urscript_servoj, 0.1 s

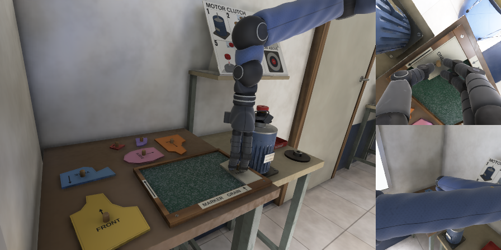R joints 95 49 -115 121 -70 -6 38, 600 -256 38, -4 2 -100, -54 84 4, 14, tips 0 -20 177, 15 19 179, -15 15 178. Torso joints 725. Camera 383 280 337, 57 -75 -32, -78 -62 6
servoj([1.6520, 0.8491, -2.0012, 2.1111, -1.2183, -0.0997, 0.6558])
rq_move(231)
set_thumb([0.000, -0.020, 0.177])
set_index([0.015, 0.019, 0.179])
set_middle([-0.015, 0.015, 0.178])
set_torso([0.725])

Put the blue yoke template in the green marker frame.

servoj([1.6576, 0.8511, -1.9977, 2.1157, -1.2238, -0.0943, 0.6592])
rq_move(225)
set_thumb([0.000, -0.021, 0.177])
set_index([0.015, 0.019, 0.178])
set_middle([-0.015, 0.019, 0.178])
